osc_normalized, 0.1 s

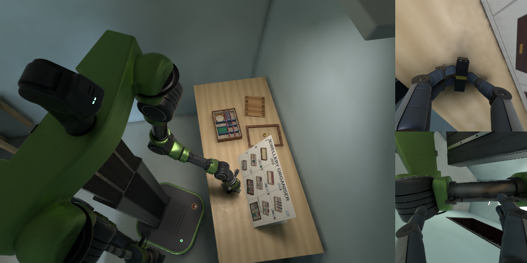R 66 -219 1421, -76 9 64, -63 8 -77, 126, tips 0 -75 146, 12 74 147, -12 74 147. L 377 225 822, 0 0 -100, 99 -17 0, 19, tips 0 18 146, 12 -17 147, -12 -18 146. Base. Camera 374 -135 2184, -21 42 -88, 93 36 -4

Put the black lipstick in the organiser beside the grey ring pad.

[0.000, 0.000, 0.000, 0.000, 0.000, 0.000, -1.00, 0.000, 0.000, 0.000, 0.000, 0.000, 0.000, 0.000, 0.000, 0.000, 0.000, 0.000, 0.007, 0.000, 0.000, 0.000, 0.94, 0.000, 0.000, 0.000, 0.000, -0.006, -0.001, 0.000, 0.000, 0.000, 0.000, 0.000, 0.000]
